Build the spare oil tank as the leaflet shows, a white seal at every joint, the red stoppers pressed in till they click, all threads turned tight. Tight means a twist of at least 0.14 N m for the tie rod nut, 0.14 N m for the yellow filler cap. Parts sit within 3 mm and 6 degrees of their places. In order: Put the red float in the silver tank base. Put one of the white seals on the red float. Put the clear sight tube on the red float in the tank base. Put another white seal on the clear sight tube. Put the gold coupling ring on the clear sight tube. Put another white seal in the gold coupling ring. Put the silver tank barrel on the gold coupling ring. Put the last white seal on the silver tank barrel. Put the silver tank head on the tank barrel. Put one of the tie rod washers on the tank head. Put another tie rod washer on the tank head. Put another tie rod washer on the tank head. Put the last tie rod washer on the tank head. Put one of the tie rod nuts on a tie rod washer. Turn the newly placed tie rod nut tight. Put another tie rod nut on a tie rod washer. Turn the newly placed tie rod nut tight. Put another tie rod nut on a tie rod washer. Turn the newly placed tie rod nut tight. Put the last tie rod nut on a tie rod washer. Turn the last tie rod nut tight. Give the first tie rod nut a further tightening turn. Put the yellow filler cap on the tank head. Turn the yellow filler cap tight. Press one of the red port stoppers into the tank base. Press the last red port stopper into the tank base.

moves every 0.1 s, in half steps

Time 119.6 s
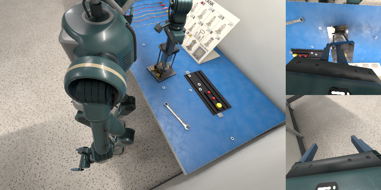C557 R410776297418557502502500600110e470671287 L540624392500600500477500597022e528556465

hold
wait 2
L503476500
L512456497
L547460488
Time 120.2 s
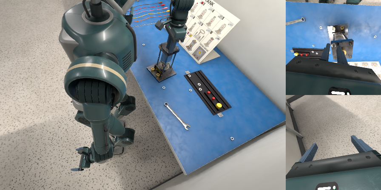C557 R410776297418557502502500600110e470671287 L541620392500600500477500597022e527555465

L579484480e522502469
L598516477
L598538477
L594560479
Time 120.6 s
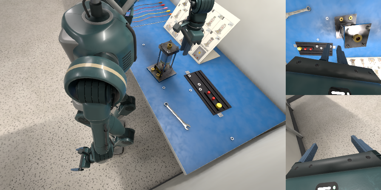C557 R410776297418557502502500600110e470671287 L559621388499600500477500597022e534558458

L589572480
L581580480500500497500e539542457
L575586482e536544457
L569590483e535550458
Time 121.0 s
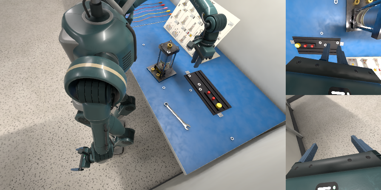C557 R410776297418557502502500600110e470671287 L576637383499600500477500597022e542567449

L568594484
L565594484
L557590486
L544574489
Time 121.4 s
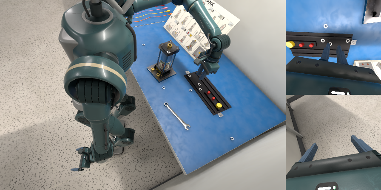C557 R410776297418557502502500600110e470671288 L588656380499600500477500597022e549580440

L530554493
L517528498
hold
L501500498501498498500
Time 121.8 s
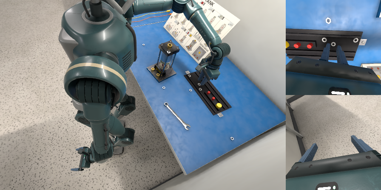C557 R410776297418557502502500600110e470671288 L593663379499600500477500597022e550586437

hold
L500500500
hold
hold
hold
